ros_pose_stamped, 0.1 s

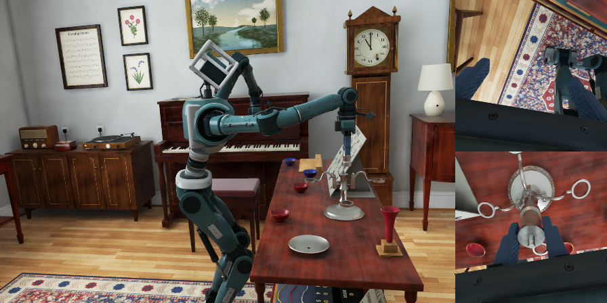R 546 -463 260, -1 1 -100, -23 -97 -1, 31. L 299 379 244, 0 -1 -100, -6 -100 1, 110. Base. Camera 46 -1880 592, 3 98 -21, 100 -5 -6
right_pose: {position: {x: 0.5457, y: -0.4632, z: 0.2597}, orientation: {x: -0.993, y: 0.117, z: 0.004, w: 0.004}}
right_gripper: {position: 0.0313}
left_pose: {position: {x: 0.2991, y: 0.3793, z: 0.2440}, orientation: {x: 1.000, y: -0.029, z: -0.002, w: 0.005}}
left_gripper: {position: 0.1100}
base: {forward: 0.0000, left: 0.0000, turn_left: 0.000}

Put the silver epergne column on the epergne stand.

right_pose: {position: {x: 0.5462, y: -0.4639, z: 0.2557}, orientation: {x: -0.993, y: 0.117, z: 0.001, w: 0.001}}
right_gripper: {position: 0.0014}
left_pose: {position: {x: 0.2988, y: 0.3794, z: 0.2439}, orientation: {x: 1.000, y: -0.029, z: -0.002, w: 0.005}}
base: {forward: 0.0000, left: 0.0001, turn_left: 0.000}
